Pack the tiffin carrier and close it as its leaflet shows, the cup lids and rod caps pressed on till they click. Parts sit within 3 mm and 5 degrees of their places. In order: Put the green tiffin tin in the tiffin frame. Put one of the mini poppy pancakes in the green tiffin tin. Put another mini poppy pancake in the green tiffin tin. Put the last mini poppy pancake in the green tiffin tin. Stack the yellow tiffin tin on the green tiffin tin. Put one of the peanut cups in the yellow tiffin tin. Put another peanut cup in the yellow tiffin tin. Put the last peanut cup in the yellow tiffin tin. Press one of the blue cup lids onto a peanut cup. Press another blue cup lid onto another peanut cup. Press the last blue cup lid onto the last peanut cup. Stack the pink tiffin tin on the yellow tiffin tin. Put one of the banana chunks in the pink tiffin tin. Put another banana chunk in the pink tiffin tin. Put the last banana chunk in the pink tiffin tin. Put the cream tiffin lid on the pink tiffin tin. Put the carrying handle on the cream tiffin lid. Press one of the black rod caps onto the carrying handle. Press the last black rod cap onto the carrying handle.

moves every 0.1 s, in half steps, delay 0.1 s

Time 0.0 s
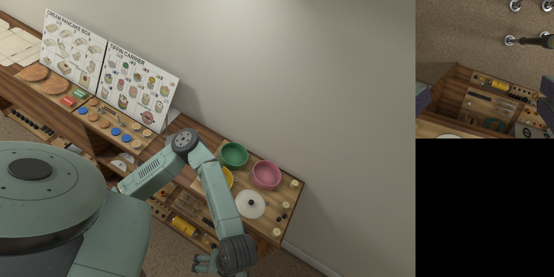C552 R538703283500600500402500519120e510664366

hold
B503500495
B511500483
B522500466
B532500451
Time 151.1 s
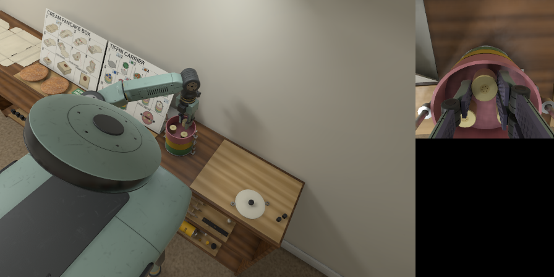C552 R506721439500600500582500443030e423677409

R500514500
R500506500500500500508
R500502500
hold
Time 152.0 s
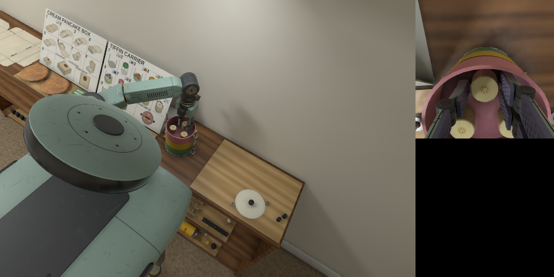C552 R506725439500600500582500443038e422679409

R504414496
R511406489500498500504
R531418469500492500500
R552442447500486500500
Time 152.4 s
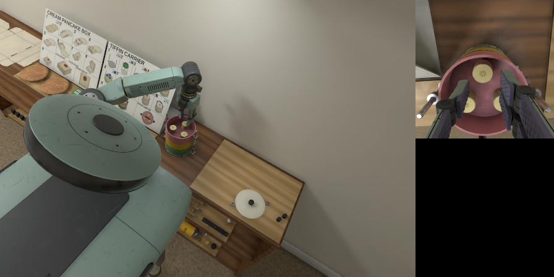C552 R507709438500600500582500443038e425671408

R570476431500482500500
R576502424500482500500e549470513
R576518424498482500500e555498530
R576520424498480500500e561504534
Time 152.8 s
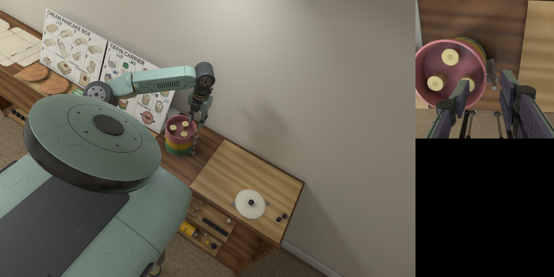C552 R520702425500600501588501453040e434662409

R576520424498480500500e568512539
R576520424500482500500e578518542
R576520425500482498500e582516539
R576520425498482498500e589512531
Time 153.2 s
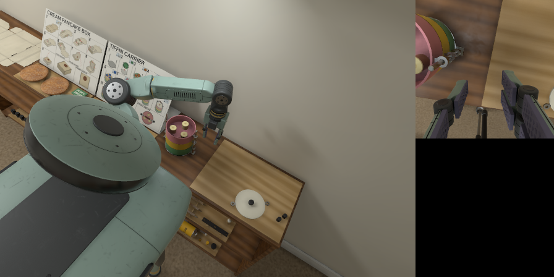C552 R536706409499600500594501466042e449664417

R574518423498482498500e594510524
R577520422500480500500e602514521
R576520424500480500500e605512513
R579520422498480498500e604504503
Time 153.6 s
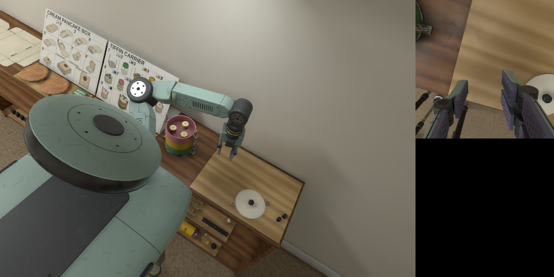C552 R552710393499600500598501479042e468666422

R576520424498482498500e605512499
R576518424500482498500e608508489
R576520425500482498500e601502480
R574522427500480498500e603516479
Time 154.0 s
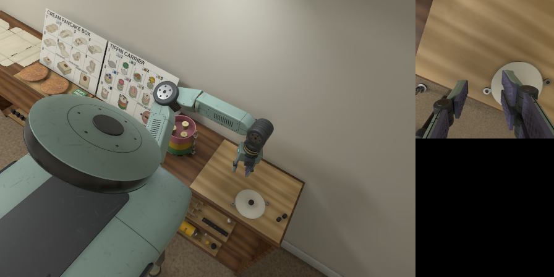C552 R568715377499600500600501492042e491667422

R570528431500482498500e597524478
R561536440500486498500
R538536462500490498500
R520532480
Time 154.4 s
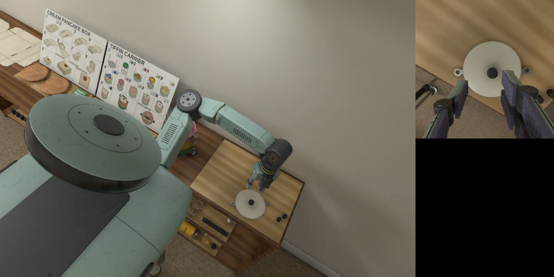C552 R582720363500600501600500505042e511670417

R507520495498498498500
R502508500
hold
R500500500500500500500
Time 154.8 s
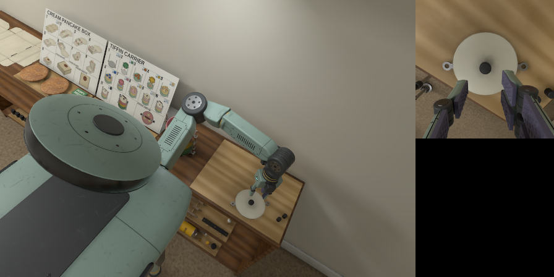C552 R585725360500600500600500507042e514671416

R500504500
R500522500
R500544500
R500568500
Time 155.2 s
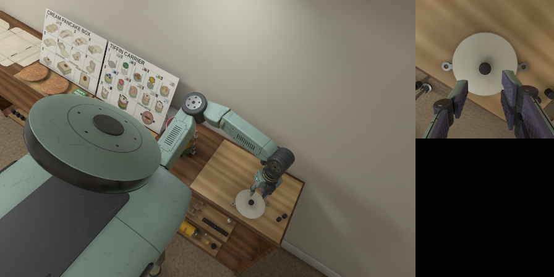C552 R585727360500600500600500507042e514672416

R502578502
R500576502
R500560500
R500542498e506524505
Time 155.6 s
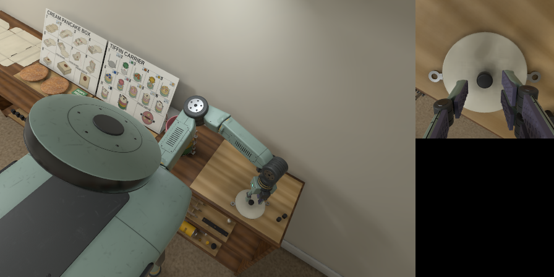C552 R585742360500600500600500507042e516678418

R500530500e504522504
R500516500
hold
hold
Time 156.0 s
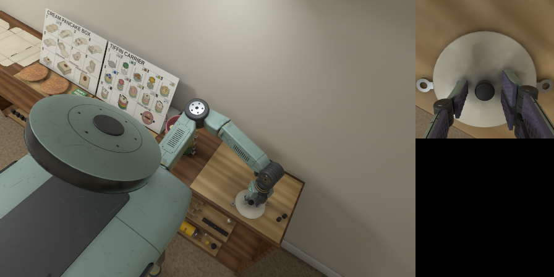C552 R585748360500600500600500507042e516682419

R500500500500500500472
hold
hold
hold
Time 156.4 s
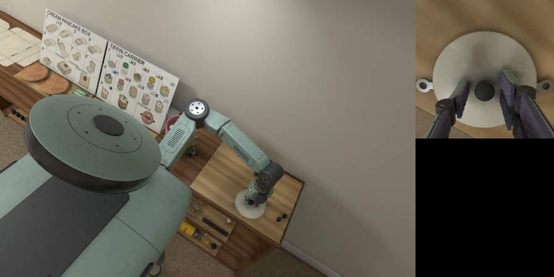C552 R585748360500600500600500507035e516682419

hold
hold
hold
hold
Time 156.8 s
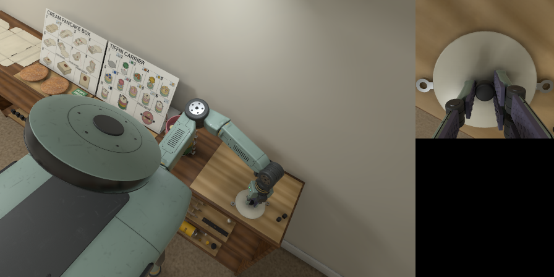C552 R585748360500600500600500507022e516682419

hold
hold
R498472502
R493444505500502500500
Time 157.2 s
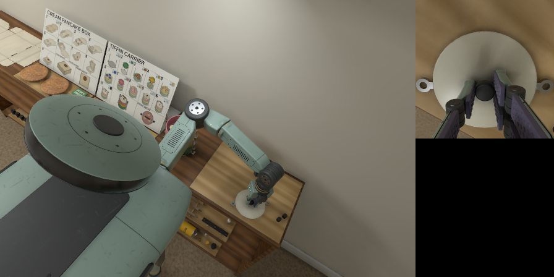C552 R585748360500600500600500507022e516682419

R480422518500504500500
R465416530500508500500
R449426545500512500500
R436436556500514502500e421488526
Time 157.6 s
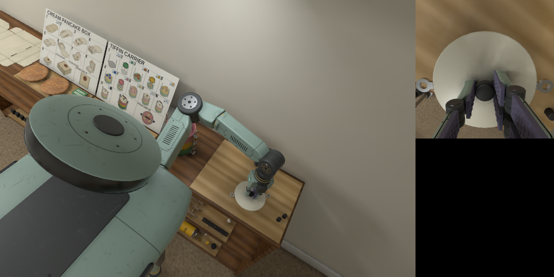C552 R580732365501600500600499503022e510676419

R429448563500514502500e413500527
R429454563500516502500
R427456563500516502500
R427456565500516502500
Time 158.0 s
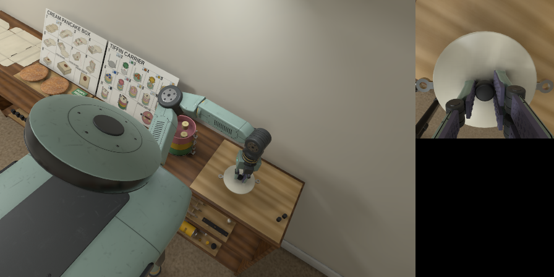C552 R566721377501600500600499492022e492674425

R425456565502516502500
R425454565500516502500
R427454565500516502500e406488492
R427456567500516502500e405482484
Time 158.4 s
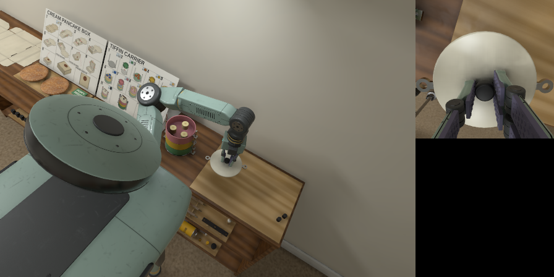C552 R550712390501600500598499481022e473675427

R427456567502516500500e402474474
R427460565502516500500e410482473
R423462566500516502500e409480466
R422468568500516502500e417490467
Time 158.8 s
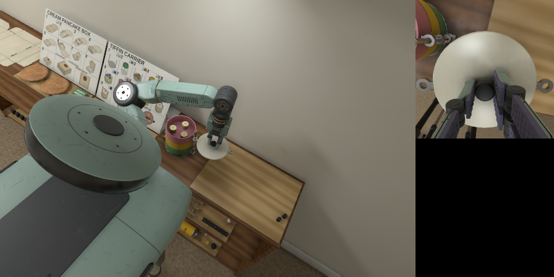C552 R535703404501600500595499470022e453672422

R422476568500516502500e420490461
R420482570500518500500e424498462
R418490572502518500500e426496458
R420496570502516500500e432492455
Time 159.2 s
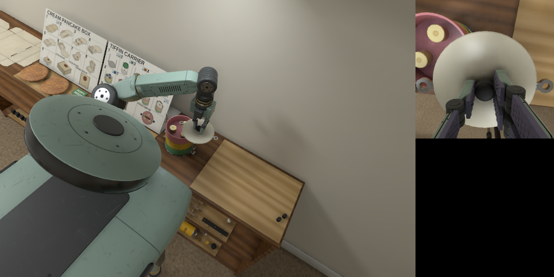C552 R518699418501600500591499458022e436670414

R427508565502516502500e442494458
R438520556500514502500e457512473
R458528538e469520487
R478530520500504500500e479510488
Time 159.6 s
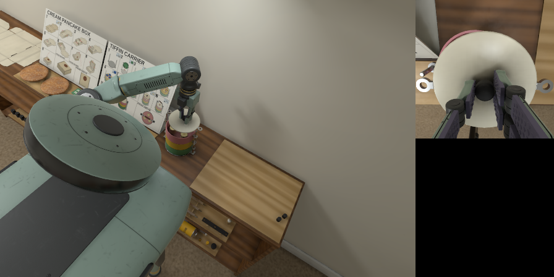C552 R504701431500600499586499449022e424670407

R493518505e489496489
hold
R500500500
hold
